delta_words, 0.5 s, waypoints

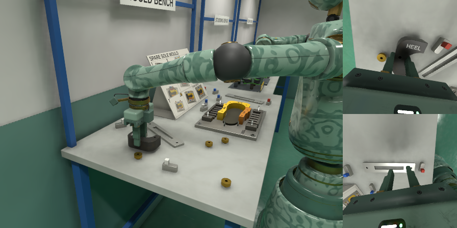R 499 297 1294, 0 100 0, 90 0 -44, 34. L -96 372 693, 0 100 0, 41 0 91, 28. Base. Camera 409, 1 37 93, 100 -3 0

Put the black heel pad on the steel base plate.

R left 96 near 60 ccw 20 L right 70 up 72 away 37 tipaway 0 close 28
